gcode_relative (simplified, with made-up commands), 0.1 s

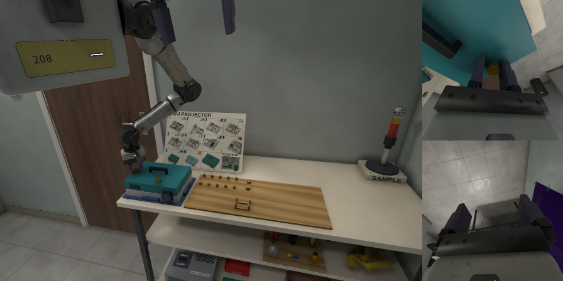R 437 51 651, 5 14 -99, 91 40 11, 94. L -138 240 97, 0 0 -100, -46 -89 0, 31. Base. Camera 702 -264 640, -56 72 -41, 80 60 -4

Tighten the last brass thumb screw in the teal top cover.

T2 G91 G1 X-0.5 Y0.0 Z0.5
